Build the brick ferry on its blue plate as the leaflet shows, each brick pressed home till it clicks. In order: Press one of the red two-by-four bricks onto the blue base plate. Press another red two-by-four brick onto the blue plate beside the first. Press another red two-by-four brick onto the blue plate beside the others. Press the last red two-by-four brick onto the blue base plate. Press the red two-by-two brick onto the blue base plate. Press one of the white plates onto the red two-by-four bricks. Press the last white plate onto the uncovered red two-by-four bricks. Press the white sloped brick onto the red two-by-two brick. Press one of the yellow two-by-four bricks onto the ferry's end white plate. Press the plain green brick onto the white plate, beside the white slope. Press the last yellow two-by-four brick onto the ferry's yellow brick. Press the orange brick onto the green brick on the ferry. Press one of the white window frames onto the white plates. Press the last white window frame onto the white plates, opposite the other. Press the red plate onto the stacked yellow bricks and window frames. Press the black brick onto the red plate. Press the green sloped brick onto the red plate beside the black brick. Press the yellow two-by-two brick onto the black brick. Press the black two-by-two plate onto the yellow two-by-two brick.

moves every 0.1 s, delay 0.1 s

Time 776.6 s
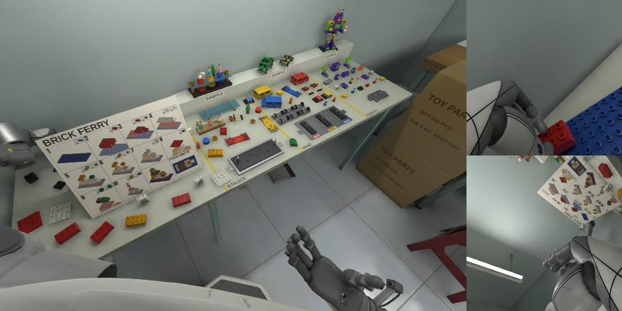C553 R540592267474405518425531558104t509490633i525612635m507613635r489613631e570620156 L324664379500600500533500405006t517465623i518435624m507452570r489454562e356560289

Lt499496499m500501502
L501500498t499496499m500500502r500501502
L501502498501499501500t499496499
L501503498502499502500t499496499i500503499
L500503498t499496499
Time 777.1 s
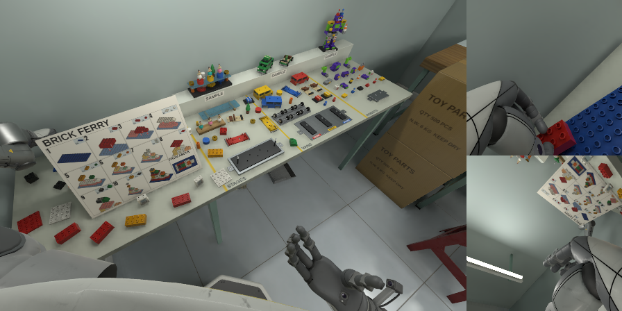C553 R540592267474405518425531558104t509490633i525612635m507613635r489613631e570620156 L324665379499600501533501406006t517465622i519435624m507453573r489456565e355563287

L500504498t499496499
L501504499t499496499
L501503500t499496499
L501502500t499496499
L501503499t499496499
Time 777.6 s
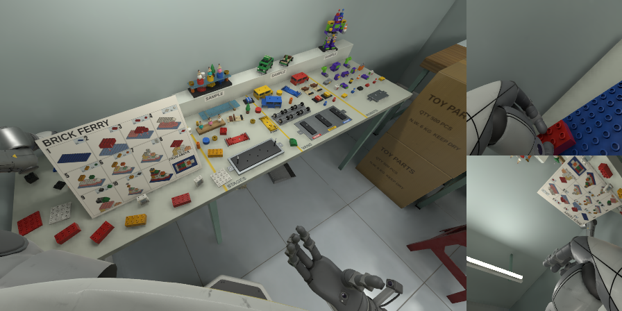C553 R540592267474405518425531558104t509490633i525612635m507613635r489613631e570620156 L323667379498600502533502406006t517465623i518435624m507452573r489456565e356565287

L501507499t499495498i501504498
L501510499t499495498i501505498m500500499r500499499
L501513499t499494499m500500498r500499498
L501516499t499493499i501506499m500500497
L501518498t501492499r500499497
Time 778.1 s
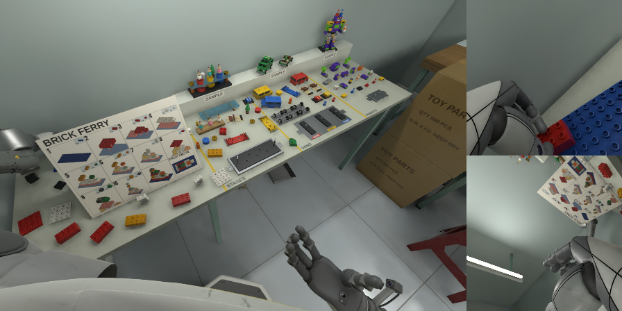C553 R540592267475405517425531559104t509490633i525612635m507613635r489613631e569620157 L323669380498600503534503406007t517466621i519435623m507452572r489455564e356568288

L501520499t501492499i501506499m500499497
Lt501492500r500499498
Lt501492500
hold
hold
L502508499t500494500i500504500
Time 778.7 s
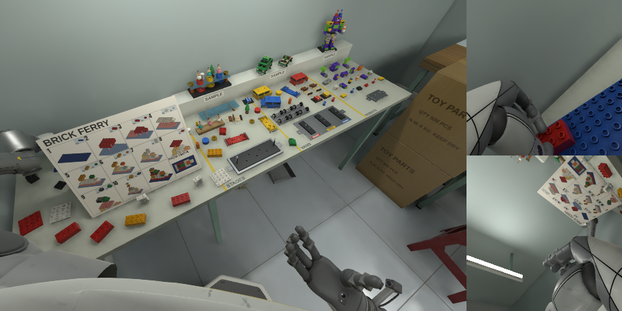C553 R540592267475405517425530559104t509490633i525612635m507613635r489613631e568620157 L322669380498600504534504406007t517466621i519435622m507451568r489454561e355569289

L502499499t500498500i500501500
L501497499t500501499i500500499
Lt500502499
Li500499500
L502494499t500502500i500498500
